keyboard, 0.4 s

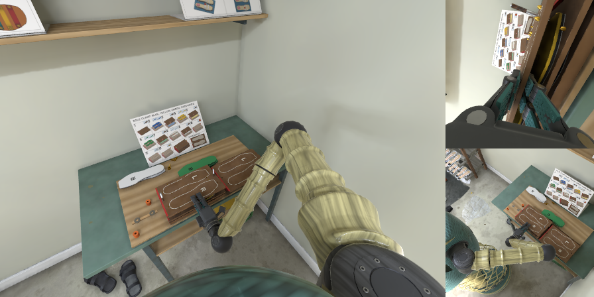R -123 766 483, -52 6 85, 3 100 -5, 11. Base. Camera 845, 0 67 74, 100 0 0

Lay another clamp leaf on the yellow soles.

> r3 z11
